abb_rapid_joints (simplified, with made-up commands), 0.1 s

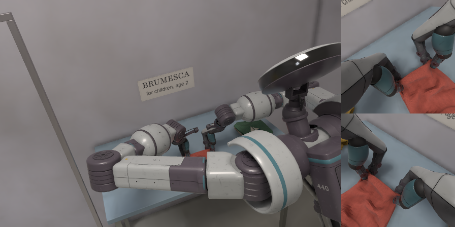R joints 100 35 -87 117 50 -78 85, 627 38 50, -22 14 -97, 98 6 -21, 2, tips 23 42 154, 31 65 155, 6 65 154. L joints 118 57 -107 118 65 -53 58, 646 170 51, -24 -9 -97, -94 25 21, 2, tips 22 -40 154, 30 -63 155, 5 -63 154. Torso joints 422. Base. Camera -385 609 1030, 80 -30 -53, -42 -90 -13
T_ROB_R: MoveAbsJ [100.4,34.7,-87.2,117.4,49.8,-78.2,84.9], v10, fine, tool0;
T_ROB_R: g_MoveTo 2.1;
T_ROB_R: Set_thumb [22.6,42.1,154.1];
T_ROB_R: Set_index [30.7,64.6,155.4];
T_ROB_R: Set_middle [6.3,64.6,154.4];
T_ROB_L: MoveAbsJ [118.2,57.3,-107.4,117.9,65.1,-53.1,57.6], v10, fine, tool0;
T_ROB_L: g_MoveTo 2.4;
T_ROB_L: Set_thumb [22.1,-40.3,153.8];
T_ROB_L: Set_index [30.1,-63.4,155.1];
T_ROB_L: Set_middle [5.2,-62.9,154.4];
Set_torso [421.6];
Set_base [0.0,0.0,0.0];

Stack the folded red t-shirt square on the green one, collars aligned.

T_ROB_R: MoveAbsJ [102.5,34.8,-86.1,118.5,52.4,-79.9,84.8], v150, fine, tool0;
T_ROB_R: g_MoveTo 0.0;
T_ROB_R: Set_thumb [25.4,78.6,138.5];
T_ROB_R: Set_index [28.3,40.5,143.6];
T_ROB_R: Set_middle [6.7,53.4,148.2];
T_ROB_L: MoveAbsJ [120.9,58.0,-107.1,119.1,67.8,-54.8,56.9], v150, fine, tool0;
T_ROB_L: g_MoveTo 0.0;
T_ROB_L: Set_thumb [25.9,-76.7,139.4];
T_ROB_L: Set_index [28.6,-40.2,144.1];
T_ROB_L: Set_middle [7.2,-50.9,148.4];
Set_base [-0.1,0.0,0.0];
